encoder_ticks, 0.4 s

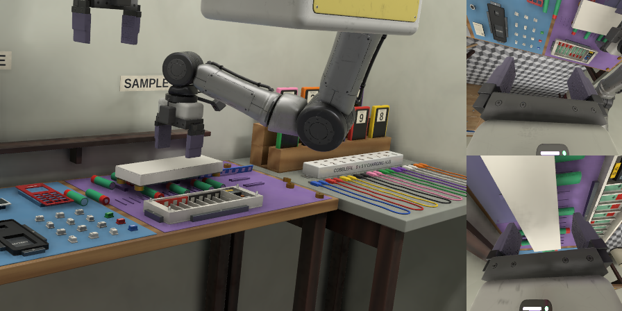R joints 16 14 -23 98 20 -107 115, 466 -187 94, 0 0 -100, -100 1 0, 90. L joints 75 26 -79 117 80 -100 88, 420 51 333, 0 0 -100, 0 -100 0, 94. Torso joints 487. Base. Camera -563 778 405, 65 -73 -22, -73 -68 9
2234,2206,1790,3161,2272,829,3360,90,2900,2346,1147,3374,2953,915,3051,94,487,0,0,2048

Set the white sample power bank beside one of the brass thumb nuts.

2257,2199,1789,3127,2271,841,3348,94,2901,2346,1147,3373,2954,915,3051,94,487,0,0,2048
